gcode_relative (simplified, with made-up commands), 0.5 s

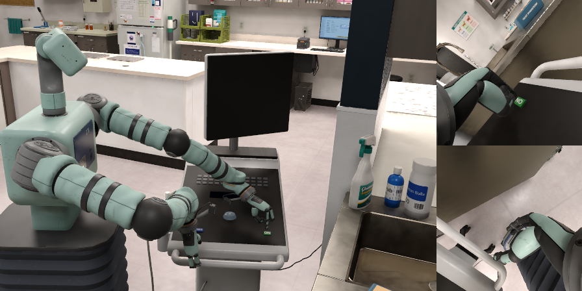R 402 -27 992, 21 65 -73, -4 -74 -67, 53, tips 12 6 104, 18 73 106, 4 72 105. L 636 189 962, 26 -17 -95, -79 53 -31, 0, tips 18 -37 68, 15 -41 105, 5 -36 62. Camera 440 -1189 1760, 1 94 -34, 100 -1 2

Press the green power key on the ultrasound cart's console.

T1 G91 G1 X0.0 Y0.0 Z0.0 A0.0 B0.0 C0.0 S53.5
T2 G91 G1 X0.1 Y3.3 Z-17.0 A0.2 B-0.3 C-0.1 S0.1
